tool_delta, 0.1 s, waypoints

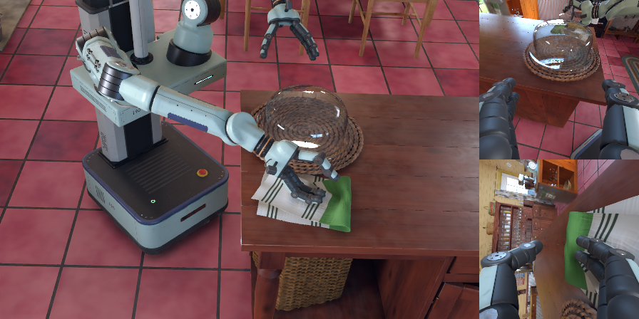R 271 1072 1070, 85 33 -42, -34 94 5, 61, tips 0 -42 177, 15 41 178, -15 42 178. L 210 1032 1663, 14 53 -84, -97 -11 -23, 152, tips 0 92 177, 15 -91 178, -15 -91 178. Camera 2022, 3 68 73, 100 -4 0

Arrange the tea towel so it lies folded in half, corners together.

R508497464500500500499t500500500i500500500m500499500 L500500500
